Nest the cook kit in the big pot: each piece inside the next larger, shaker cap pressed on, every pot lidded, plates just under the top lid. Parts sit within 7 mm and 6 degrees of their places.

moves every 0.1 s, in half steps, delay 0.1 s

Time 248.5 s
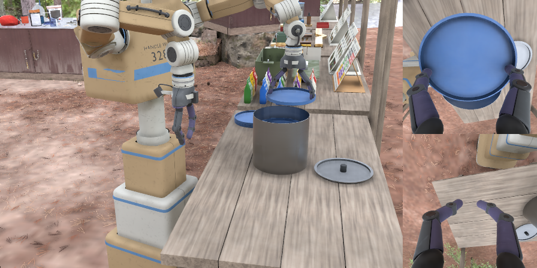C520 R487614552500600500542500591026t500478646i500521646e440526534 L581618660500600500587501451126t500576643i500418641e558532707

L477498467498500499500
L465496441i500476484
L454496423i500476483e475496432
L455500425498500501500t500517492e471494431
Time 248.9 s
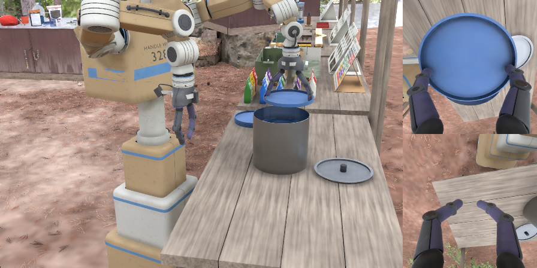C520 R487614552500600500542500591026t500478646i500521646e440526534 L577618653500600499587500451126t500576643i500417642e557532701

L462506438e477508444
L475518461496500499500i500475482e487518460
L487530483t500517491e497522480
L495534497i500475481e501524487
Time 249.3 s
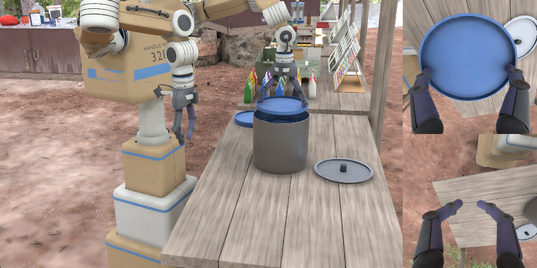C520 R487615552500600500542500591026t500478646i500521646e440526535 L569620639500600498587499451126t500576644i500418642e552533690

L499532502t500518490i500475481e504530493
L499538502e504536491
L497548503t500511496i500481488e504540491
L497546503t500496502i500503503
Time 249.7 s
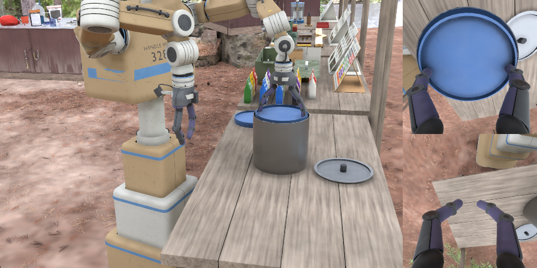C520 R487615552500600500542500591026t500478646i500521646e440526535 L569629638500600498587499451126t500576644i500418641e553538688

L495538503t500494502i500508505
L495522505t500499501i500512505
Li500513504
L499502504i500505503
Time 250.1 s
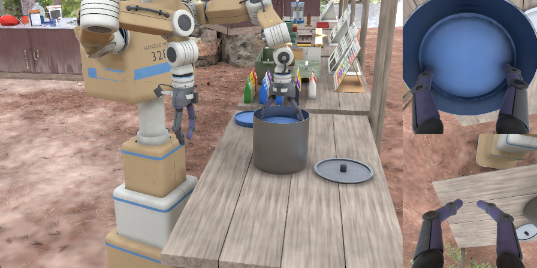C520 R487614552500600500542500591026t500478646i500521646e440525534 L568637638500600497587498451126t500573646i500422644e553544688

Lt500498500i500508502
Lt500496500
L499498504t500495500i500503502
L499490504t500496501i500506503
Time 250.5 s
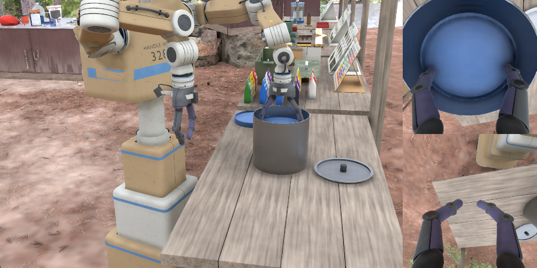C520 R487615552500600500542500591026t500478646i500521646e440526535 L568637638500600498587499451126t500573645i500424644e553544688

L499476504t500498501
L499460502t500501500i500504501
L497448505t500502500
L496442509t500502500i500499500
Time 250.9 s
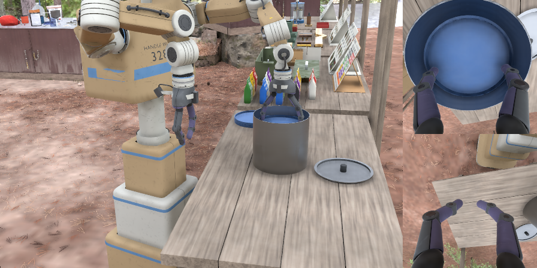C520 R487615552500600500542500591026t500478646i500521646e440525534 L568631638500600497587498451125t500571646i500429647e553539689

L497442528
L494446547
L493462574
L491482596
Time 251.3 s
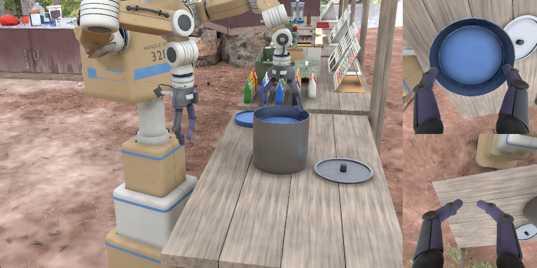C520 R487615552500600500542500591026t500478646i500521646e440525534 L568621643501600497587498451126t500572646i500428647e555534695

L489494606502500501500
L488496609
L488498611e503484595
L488500611e493482591
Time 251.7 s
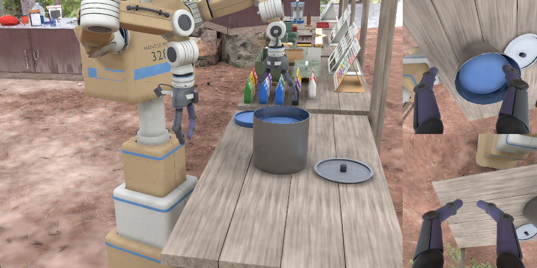C520 R487614552500600500542500591026t500478646i500521646e440526534 L566619664501600497587498451126t500572646i500428647e559531716

L487504607e491496589
L488512609e488510592
L490526602502500501500
L491538598
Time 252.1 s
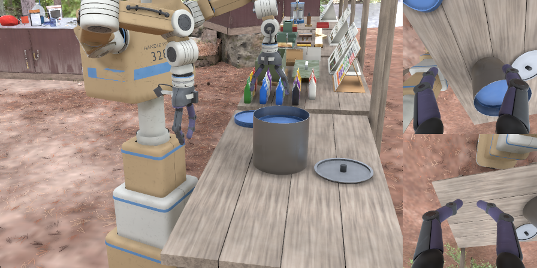C520 R487614552500600500542500591026t500478646i500521646e440526534 L564621690501600498587498451126t500572646i500428647e556531743

L495546597
L498548594
L503550595
L505552594502500499500
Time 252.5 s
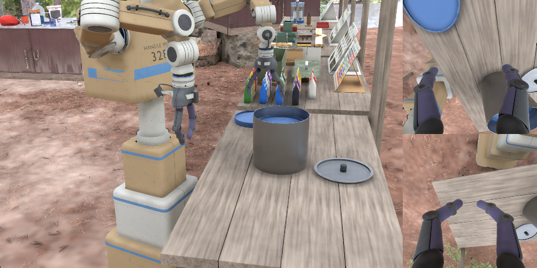C520 R487614553500600500542500591026t500478646i500521646e440526534 L563630708500600498587499451126t500572646i500428647e552538757

L500550593
L496550592e455552562
L490550592e448548560
L485548591e445536550
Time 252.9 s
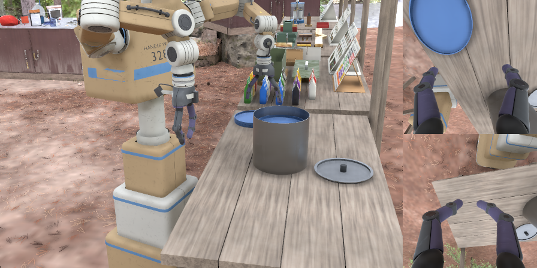C520 R487614553500600500542500591026t500478646i500521646e440526534 L563642728500600499587500451126t500572646i500428647e543549772

L478548589502500499500e444528544
L476544581
L478536566
L482526550
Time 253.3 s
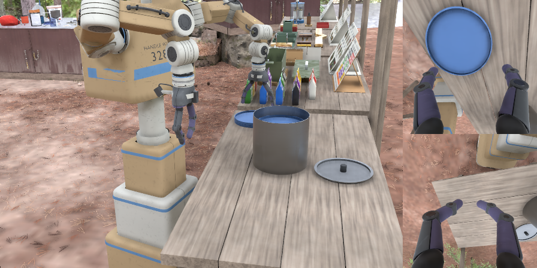C520 R487614553500600500542500591026t500478646i500521646e440526535 L559654749499600499587500451126t500572646i500428647e528556784

L489514528501500498500
hold
hold
hold
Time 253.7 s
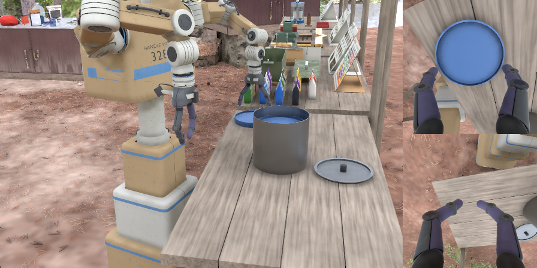C520 R487614553499600500542500591026t500478646i500521646e440526535 L557657754500600500587500451126t500572646i500428647e526557786

hold
hold
L497496497
hold
L497496497
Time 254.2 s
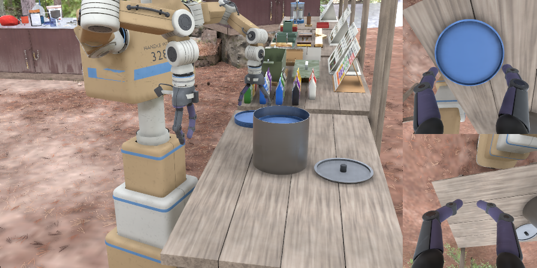C520 R487614553499600500542500591026t500478646i500521646e440526535 L557657754500600500587500451126t500572646i500428647e526557785

hold
hold
L496518501
L496538501
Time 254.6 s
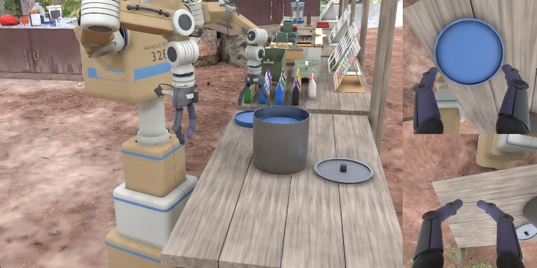C520 R487614553500600500542500591026t500478646i500521646e440526535 L557659754500600500587500451126t500572646i500428647e527557785

L496546501
L496544501
L496536501
L496528499t500505498i500496498e517510485
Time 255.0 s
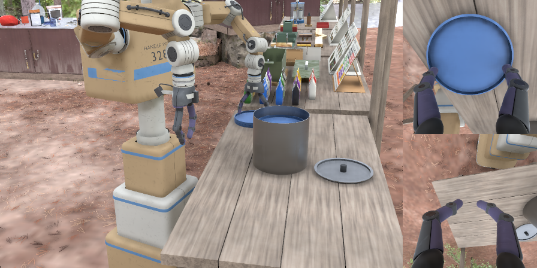C520 R487614553499600500542500591026t500478646i500521646e440526535 L557668754500600500587500451126t500572646i500428647e531557782

L498514499500500500500e510510489
L498506501501500502500t500505498i500495498e508506492
L498504501t500507496i500492496e508504492
L498506501502500501500t500504499i500494498e510506491
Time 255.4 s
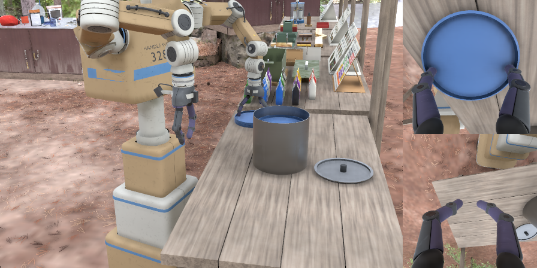C520 R487614553500600500542500591026t500478646i500521646e440526535 L557671754499600500587501451126t500577644i500425645e534558780

L500506500503500503500t500510494i500489494
Lt500508495i500490494
L498500501t500509494i500489493
L498494501t500509494i500487492
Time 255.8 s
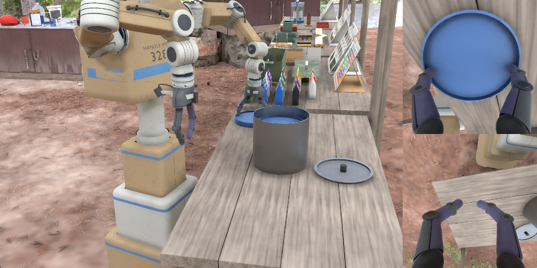C520 R487614552500600500542500591026t500478646i500521646e441526535 L557671754499600501587501451126t500581641i500422644e534559780

L498482501i500485492
L498474501t500507496i500484491
L496480501t500507497i500483491
L496490499t500506497i500482490
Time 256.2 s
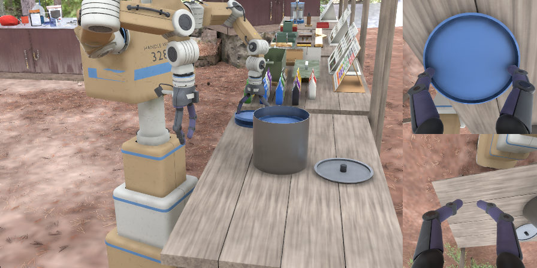C520 R487614553499600500542500591026t500478646i500521646e440526535 L557668754498600501587502451126t500580641i500422643e533558781

Lt500506498i500482490
Lt500506497i500482489
Lt500507497i500482489
hold
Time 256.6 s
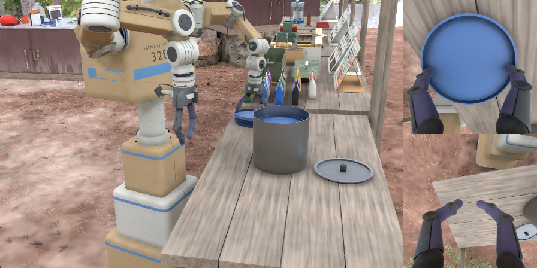C520 R487614553499600500542500591026t500478646i500521646e440526535 L557668754498600501587503451126t500577643i500418641e533558781

L498502501t500508497i500483490
L500510500
L499514498
L498514499t500511496i500485490
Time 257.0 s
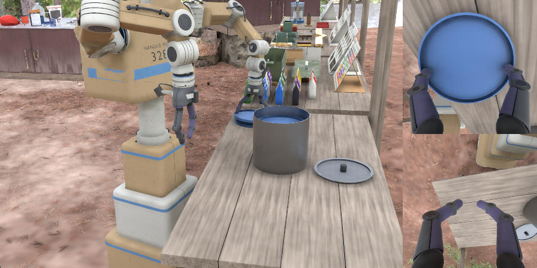C520 R487614553499600500542500591026t500478646i500521646e440526535 L557670754498600501587503451126t500574644i500415641e534559780

L498508501500500500500t500511495
Lt500512495
L498500501
L498494501t500512495
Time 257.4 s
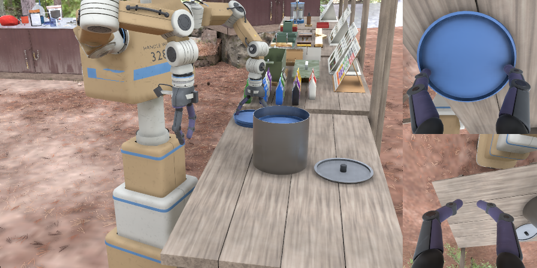C520 R487614553500600500542500591026t500478646i500521646e440526535 L557671754498600501587502451126t500575644i500416641e534559779

L498484501
L498474501t500512494
L496478499t500512494i500484489
L496488499t500513493
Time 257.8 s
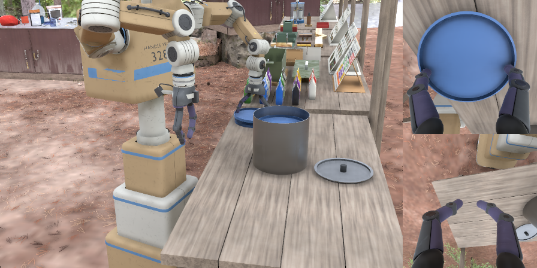C520 R487614553499600500542500591026t500478646i500521646e440526535 L557667754498600501587503451126t500575644i500417641e533558781

hold
hold
hold
L500474494
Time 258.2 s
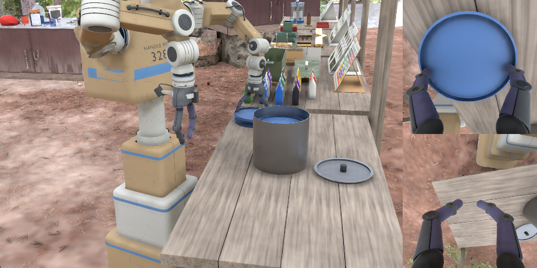C520 R487614553499600500542500591026t500478646i500521646e440526535 L557667754497600501587503451126t500576643i500417641e533558781

L504448484i500482488
L510432466500496500500
L515426446500494500500
L518430429500492500500
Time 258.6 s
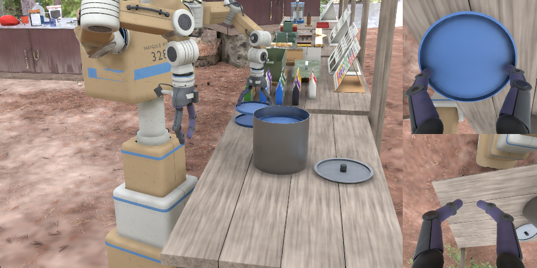C520 R487614553499600500542500591026t500478646i500521646e440526535 L559657749498600501588502453126t500576643i500417641e531556782

L519436416500490500500i500481488
L515440411500490500500
L511440412500490500500t500513495
Re502502499 L505440412500490500500e556470437
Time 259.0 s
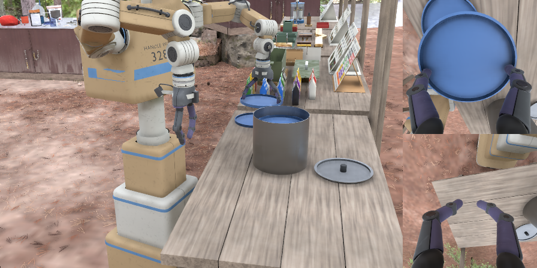C520 R487614553499600500542501591026t500478646i500521646e440526535 L563644731498600501591502459126t500576643i500417641e540554775

L501440411500490500500e554452430
L501440411500490500500t500514493e549442427
L503440410500488500500e542436418
L506442414500490500500t500515492i500481487e533436421
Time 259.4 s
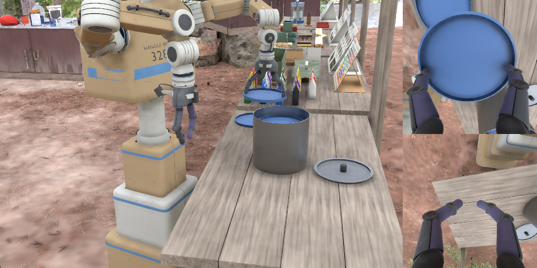C520 R487614553499600500542500591026t500478646i500521646e440526534 L565630710499600501594502467126t500575644i500417641e553542757

L510444414500490500500e525440417
L513452410499490498500e520446414
L513462403498490499500t500516492i500480487
L513476403498490501500
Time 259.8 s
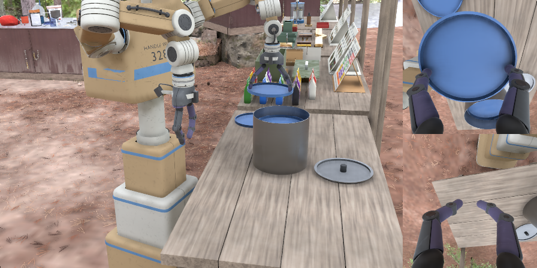C520 R487614552500600500542500591026t500478646i500521646e440526534 L568620690499600501597501474126t500576644i500417641e557531738

L513486401498490501500t500516491
L513492403499490498500i500479486
L511494412499490498500t500516491i500478485
L508496431498492499500
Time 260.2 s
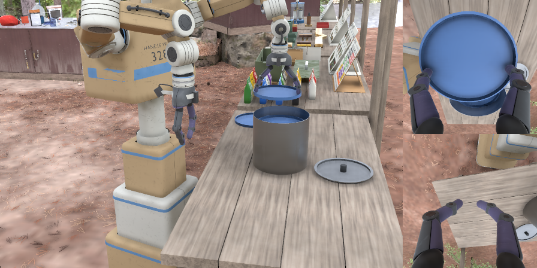C520 R487615552499600500542500591026t500478646i500521646e440526534 L571618670499600501598501482126t500577643i500418642e559530718

L506496453i500478484
L503498479498498499500i500477484
L501498496
L499496502i500477484
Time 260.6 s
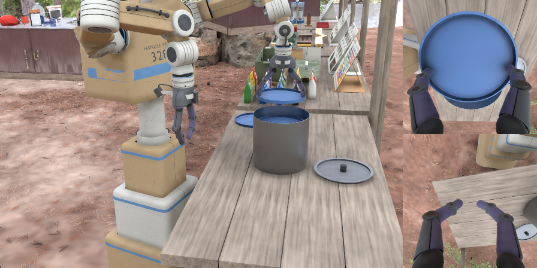C520 R487615552500600500542500591026t500478646i500521646e440526534 L572618663500600500599500484126t500577643i500418642e559531712

Li500476483
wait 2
L499498504
L500498506i500475482
L498498507
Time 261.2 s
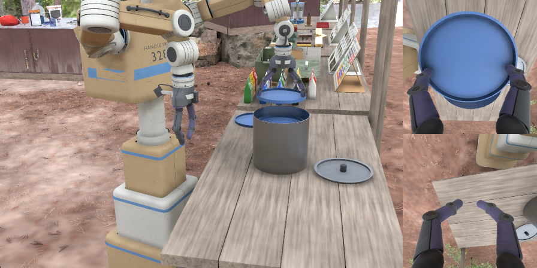C520 R487614552500600500542500591026t500478646i500521646e440526534 L572618663500600500599500484126t500577643i500418642e559531712

hold
hold
L494498479i500474481
L492498455502500499500
